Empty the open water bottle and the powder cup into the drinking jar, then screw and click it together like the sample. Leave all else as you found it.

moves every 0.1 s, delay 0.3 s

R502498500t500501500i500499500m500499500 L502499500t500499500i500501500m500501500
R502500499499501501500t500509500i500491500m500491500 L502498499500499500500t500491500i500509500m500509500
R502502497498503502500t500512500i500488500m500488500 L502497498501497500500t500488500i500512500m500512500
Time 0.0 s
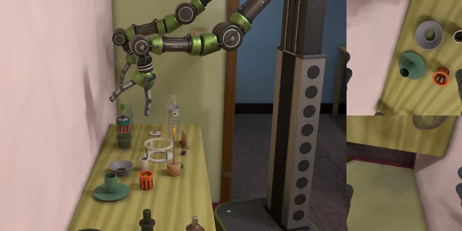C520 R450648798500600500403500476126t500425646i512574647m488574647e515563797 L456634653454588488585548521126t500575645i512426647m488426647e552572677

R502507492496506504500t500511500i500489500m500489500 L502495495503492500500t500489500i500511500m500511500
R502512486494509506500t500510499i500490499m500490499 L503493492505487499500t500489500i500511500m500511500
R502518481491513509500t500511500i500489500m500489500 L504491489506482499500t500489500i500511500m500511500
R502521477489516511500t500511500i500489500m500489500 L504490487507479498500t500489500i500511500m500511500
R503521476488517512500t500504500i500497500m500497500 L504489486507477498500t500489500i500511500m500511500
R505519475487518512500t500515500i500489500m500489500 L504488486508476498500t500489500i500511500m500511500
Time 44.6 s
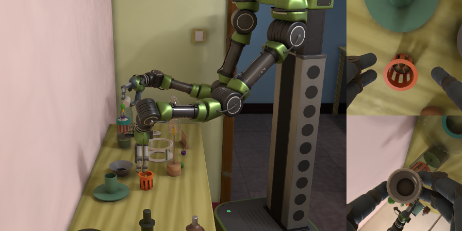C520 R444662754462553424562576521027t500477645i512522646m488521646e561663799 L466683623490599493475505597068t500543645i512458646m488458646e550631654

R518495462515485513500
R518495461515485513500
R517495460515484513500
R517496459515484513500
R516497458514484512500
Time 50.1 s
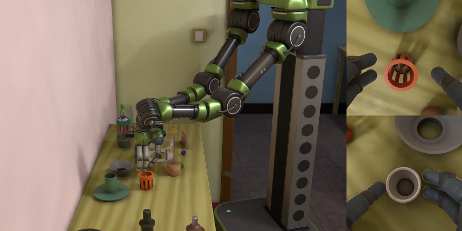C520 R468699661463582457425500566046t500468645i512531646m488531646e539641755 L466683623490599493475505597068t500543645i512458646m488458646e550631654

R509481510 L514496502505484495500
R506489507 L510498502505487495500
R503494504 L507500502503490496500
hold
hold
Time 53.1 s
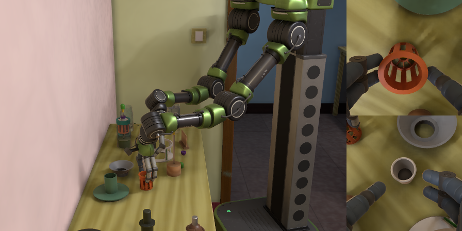C520 R472691666463582457425500566046t500468645i512531646m488531646e544646760 L472694624500600500451500587051t500534645i512466647m488466647e554635655

Lt500496499i500503499m500503499
Lt500491498i500506499m500507499
Lt500489497i500508498m500509498
Li500508498
Lt500490498i500510498m500509498
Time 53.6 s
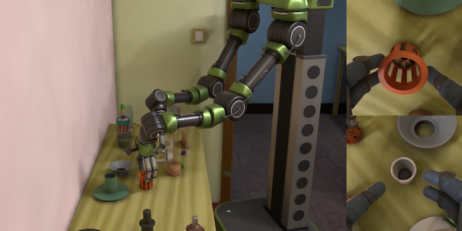C520 R472691666463582457425500566046t500468645i512531646m488531646e544646760 L472694624500600500451500587046t500532645i512469647m488469647e554635655

hold
hold
R499495505499500501500 L501492501
R497490510 L502485502500499500500
R494481520497499503500 L505473505500495500500
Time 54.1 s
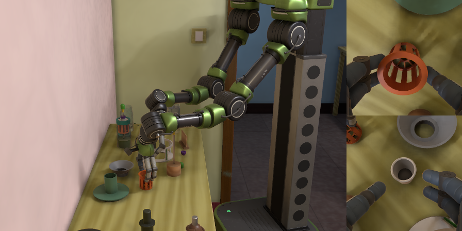C520 R472691666463582457425500566046t500468645i512531646m488531646e544646760 L472694624500600500451500587043t500530645i512470646m488470646e554635655

R491472530496499504500 L509464509500490500500
R489465541495499506500 L516457516500484500500
R489461548495499506500 L522454521500480500500
R489461554494500506500 L525456524500478500500
R491463558494501506500 L525461523500479500500
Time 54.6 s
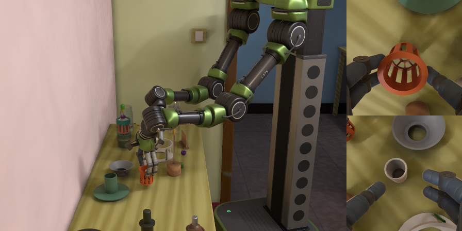C520 R470685672461580454424500565046t500468645i512531646m488531646e545650765 L473686625500600500446500584043t500530645i512470646m488470646e557639657

R492466560494501506500 L521470519501484500500
R493468562493501506500 L515479514501489500500
R492470562493502506500 L509488508
R491472563493502506500 L504494504500497499500
R490472562493502506500 L502498502
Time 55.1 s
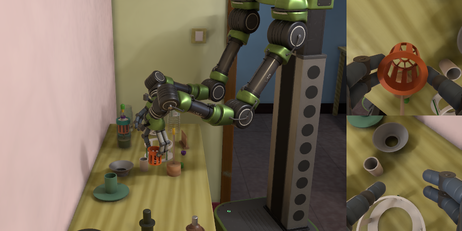C520 R466671691455573449424499565046t500468645i512531646m488531646e548655775 L481671632500600499427500568043t500530645i512470646m488470646e564647662

R488472562493501506500
R487474558492501506500
R486476551493501506500
R488481539494501505500
R492487527
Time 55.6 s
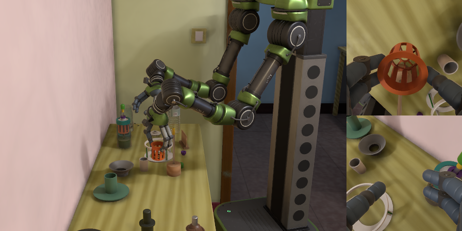C520 R461658719447563442426499567046t500468645i512531646m488531646e552659788 L483668634500600500423500564043t500530645i512470646m488470646e565648663

R496492516498500502500
hold
hold
hold
hold
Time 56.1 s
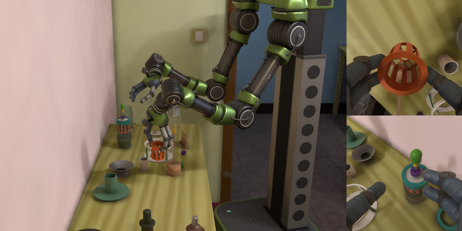C520 R457652732444556439426500567046t500468645i512531646m488531646e551659792 L483668634500600500423500564043t500530645i512470646m488470646e565648663

B500500496
B500500484
B500500467
B501500452
B501500440
